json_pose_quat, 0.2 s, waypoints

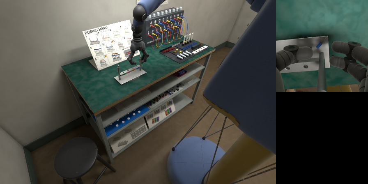R 717 124 862, -2 0 -100, -16 -99 1, 31, tips 0 -28 159, 15 26 160, -15 25 160. Base. Camera -54 722 1474, 58 -45 -68, -62 -79 -1
{"arm": {"position": [0.717, 0.124, 0.862], "rotation": [0.002, 0.997, -0.081, -0.010], "gripper": 0.031, "thumb": [0.000, -0.028, 0.159], "index": [0.015, 0.026, 0.160], "middle": [-0.015, 0.025, 0.160]}, "base": [0.000, 0.000, 0.000]}

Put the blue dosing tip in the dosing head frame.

{"arm": {"position": [0.716, 0.124, 0.856], "rotation": [0.002, 0.997, -0.079, -0.010], "thumb": [0.000, -0.028, 0.158]}}
